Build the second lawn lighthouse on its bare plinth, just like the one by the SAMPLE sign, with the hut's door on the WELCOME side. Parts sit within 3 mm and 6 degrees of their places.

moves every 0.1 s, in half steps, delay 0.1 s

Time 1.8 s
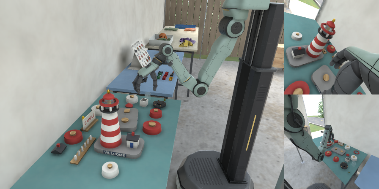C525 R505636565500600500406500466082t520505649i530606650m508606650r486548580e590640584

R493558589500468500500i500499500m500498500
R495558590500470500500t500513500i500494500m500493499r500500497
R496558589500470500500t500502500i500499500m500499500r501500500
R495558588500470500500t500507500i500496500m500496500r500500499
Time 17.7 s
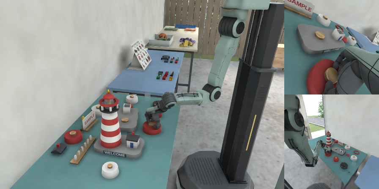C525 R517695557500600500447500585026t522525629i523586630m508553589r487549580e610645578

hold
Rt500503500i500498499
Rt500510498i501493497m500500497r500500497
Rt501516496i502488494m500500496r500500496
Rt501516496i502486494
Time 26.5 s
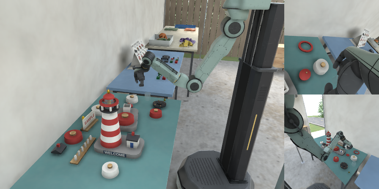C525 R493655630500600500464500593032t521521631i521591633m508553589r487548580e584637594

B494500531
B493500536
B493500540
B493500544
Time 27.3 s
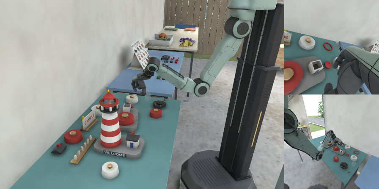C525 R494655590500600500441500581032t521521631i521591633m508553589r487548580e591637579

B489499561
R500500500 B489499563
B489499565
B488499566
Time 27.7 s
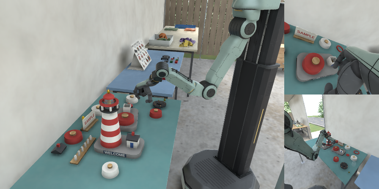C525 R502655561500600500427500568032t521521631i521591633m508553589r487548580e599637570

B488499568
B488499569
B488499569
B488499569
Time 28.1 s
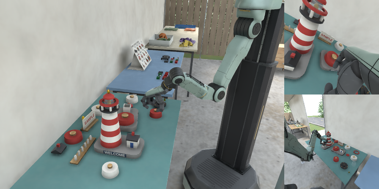C525 R515655535500600500415500553032t521521631i521591633m508553589r487548580e609637561

B488499568
B488499567
B488499566
B489499565
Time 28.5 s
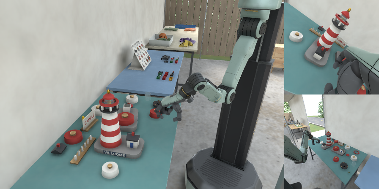C525 R534655509500600500406500534032t521521631i521591633m508553589r487548580e621637554

B489499562
B490499560
B490499557
B491499555
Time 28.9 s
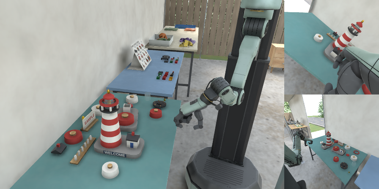C525 R560655487500600500401500513032t521521631i521591633m508553589r487548580e634637550

B491499550
B492499547
B492499543
B493499539
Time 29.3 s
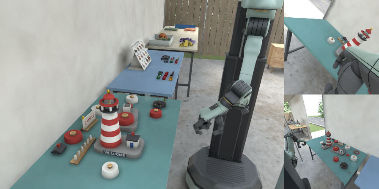C525 R581655475500600500400500498032t521521631i521591633m508553589r487548580e644637549

R498500501 B494499533
B495499529
B496499525
B497499520
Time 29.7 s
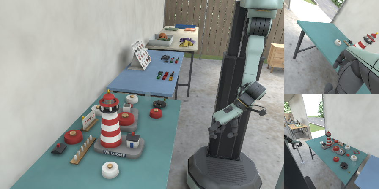C525 R595655470500600500401500488032t521521631i521591633m508553589r487548580e651637549

B498499514
R498500501 B499499509
hold
B502499500
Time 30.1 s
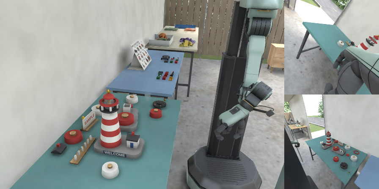C525 R600655468500600500401500484032t521521631i521591633m508553589r487548580e654637550

B506499495
B512499491
B517499488
B521499487
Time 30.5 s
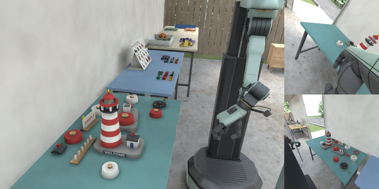C525 R595655467500600500401500487032t521521631i521591633m508553589r487548580e652637547

B525499484
B530499481
B535499478
B539499474
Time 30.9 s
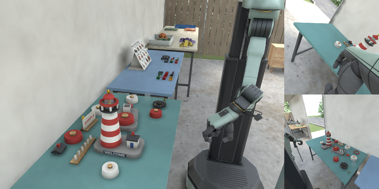C525 R583655461500600500400500494032t521521631i521591633m508553589r487548580e646637538

R497502497 B542499470
R497500500 B546499467
B550499463
B552499460
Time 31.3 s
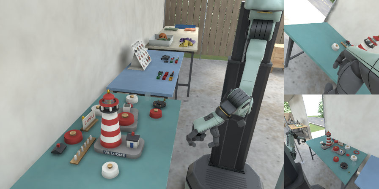C525 R563655452500600500400500505032t521521631i521591633m508553589r487548580e635637523

B555498457
B558498454
B560498452
B562498450
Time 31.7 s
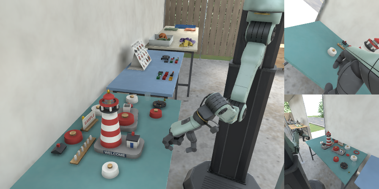C525 R540655445500600500401500517032t521521631i521591633m508553589r487548580e618637505

B563498448
R498500501 B564497447
B565497445
B565497446
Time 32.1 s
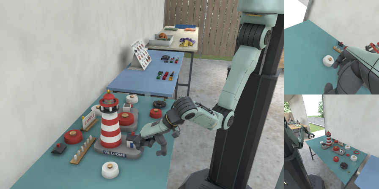C525 R504655441500600500406500535032t521521631i521591633m508553589r487548580e595637487

B565497446
B565497445
B564497447
B563497448
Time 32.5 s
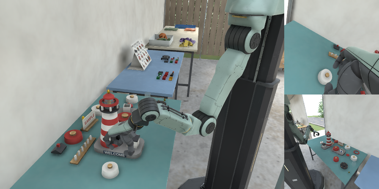C525 R476655443500600500412500548032t521521631i521591633m508553589r487548580e569637473

B561497449
B559497450
B557497452
B555497455
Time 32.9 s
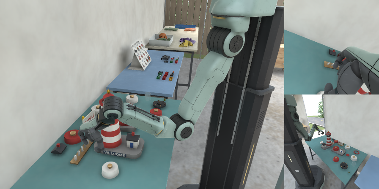C525 R442655450500600500422500563032t521521631i521591633m508553589r487548580e542637465

B552497458
B548498461
B545498465
B541498467
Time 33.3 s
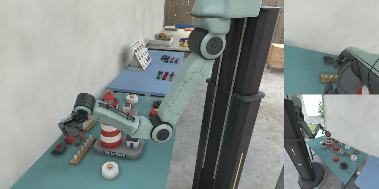C525 R418655460500600500431500573032t521521631i521591633m508553589r487548580e519637461

B538498470
R502500499 B533499475
B529499480
B525499482
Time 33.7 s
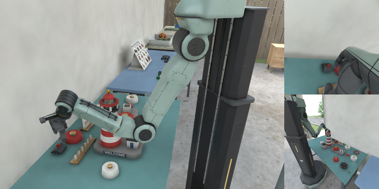C525 R402655468500600500438500579032t521521631i521591633m508553589r487548580e501637460

R502498499 B520499486
B514499490
B510499493
B505499496
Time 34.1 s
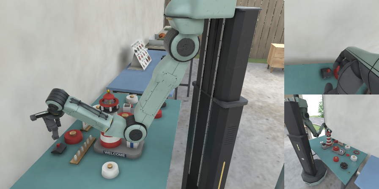C525 R394655472500600500442500581032t521521631i521591633m508553589r487548580e492637460

hold
hold
hold
hold
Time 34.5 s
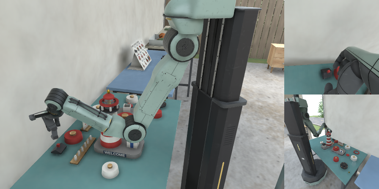C525 R394655472500600500442500581032t521521631i521591633m508553589r487548580e491637460

hold
hold
hold
hold
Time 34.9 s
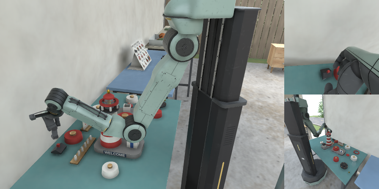C525 R393655473500600500442500582032t521521631i521591633m508553589r487548580e491637460

hold
R500496500 B500500500
R500484500e500484500
R500470500e500468500
R500468500e500466500
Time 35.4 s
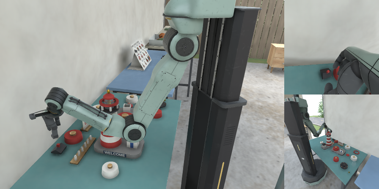C525 R394653473500600500442500582032t521521631i521591633m508553589r487548580e490636460

R500480500e500478500
hold
R500500500
hold
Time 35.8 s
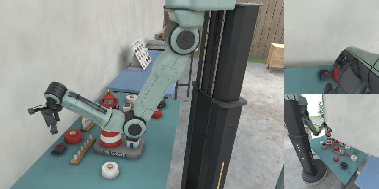C525 R394649473500600500442500582032t521521631i521591633m508553589r487548580e491631460

hold
R511488522t500501498i500499498
R523478546500498500500
R535478570500496500500t500501499
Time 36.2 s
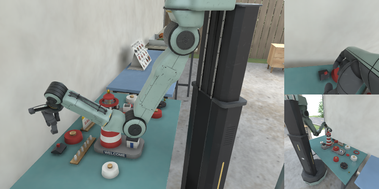C525 R394649473500600500442500582032t521521631i521591633m508553589r487548580e491631461

R543482589500496500500
R547486597500496500500
R547488597500496500500
R547490597502496499500
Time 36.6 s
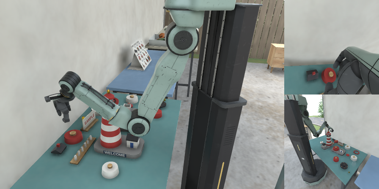C525 R403644493500600499440500580030t521522630i522590631m508553589r487548580e497634467

R548492595502496499500
R549492597500496500500
R549492597501496502500
R550494594503494500500
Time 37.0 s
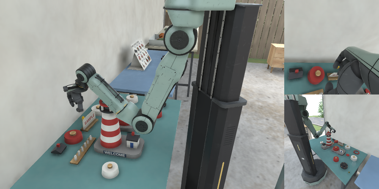C525 R414642514500600499437501578030t521522630i522590631m508553589r487548580e503636475

R551496593502494499500
R552500594502494499500
R551506593500494500500
R544518593500494500500
